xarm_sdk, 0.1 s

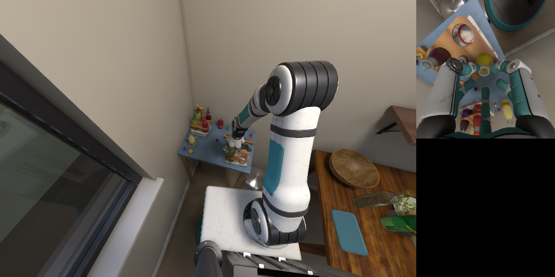R 466 83 161, 0 1 -100, 9 100 1, 46, tips 0 -31 146, 29 -10 146, 18 25 146, -18 25 146, -29 -9 146. Base. Camera 12 194 945, 55 6 -83, 10 -99 0
arm.set_servo_cartesian([465.5, 83.4, 161.2, 179.3, 0.2, 174.6])
arm.set_gripper_position(249)
arm.move_thumb(0.0, -31.3, 146.0)
arm.move_index(28.8, -9.6, 145.8)
arm.move_middle(18.4, 25.0, 145.9)
arm.move_ring(-18.5, 24.9, 146.0)
arm.move_little(-29.4, -9.5, 145.8)
base.move(0.0, 0.0, 0.0)

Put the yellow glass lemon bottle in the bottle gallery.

arm.set_servo_cartesian([476.5, 114.5, 171.3, 179.4, 0.1, 177.1])
arm.set_gripper_position(264)
arm.move_thumb(0.0, -32.6, 146.8)
arm.move_index(30.8, -10.6, 146.8)
arm.move_middle(19.6, 26.5, 145.8)
arm.move_ring(-18.8, 26.8, 146.4)
arm.move_little(-31.0, -9.8, 145.8)
base.move(0.0, 0.1, 0.0)
